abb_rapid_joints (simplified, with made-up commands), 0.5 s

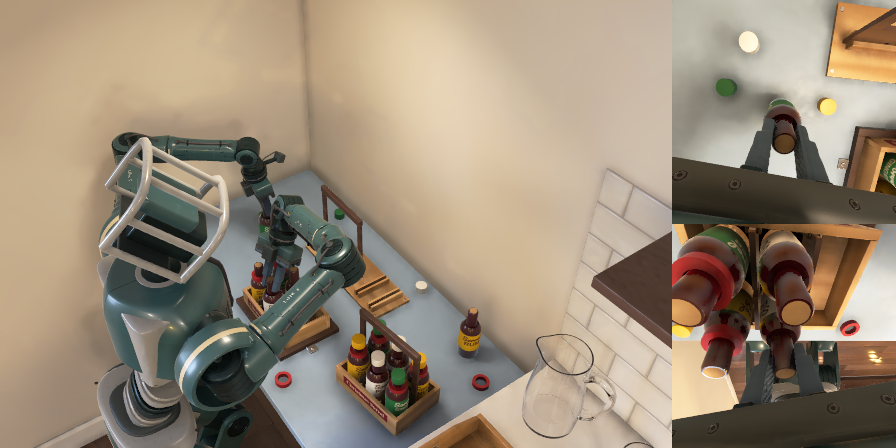R joints 106 -7 -106 83 -49 84 -116, 307 91 144, -39 -12 -91, 30 -95 0, 24. L joints 107 74 -109 108 90 -77 27, 449 367 132, 17 -2 -99, -13 -99 0, 24. Torso joints 355. Base. Camera -226 -1058 1440, 40 63 -66, 84 -55 -2
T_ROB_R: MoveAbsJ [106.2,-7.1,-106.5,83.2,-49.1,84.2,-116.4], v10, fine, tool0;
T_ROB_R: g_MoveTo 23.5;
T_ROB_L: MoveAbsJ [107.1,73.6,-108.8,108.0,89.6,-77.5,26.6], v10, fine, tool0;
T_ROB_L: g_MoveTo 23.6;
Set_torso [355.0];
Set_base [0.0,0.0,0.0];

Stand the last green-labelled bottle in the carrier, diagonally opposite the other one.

T_ROB_R: MoveAbsJ [106.1,-7.2,-106.8,83.3,-49.2,84.0,-116.5], v10, fine, tool0;
T_ROB_R: g_MoveTo 35.5;
T_ROB_L: MoveAbsJ [109.0,73.7,-106.9,107.9,91.2,-80.8,26.3], v30, fine, tool0;
T_ROB_L: g_MoveTo 13.6;
Set_base [-0.1,0.1,0.0];
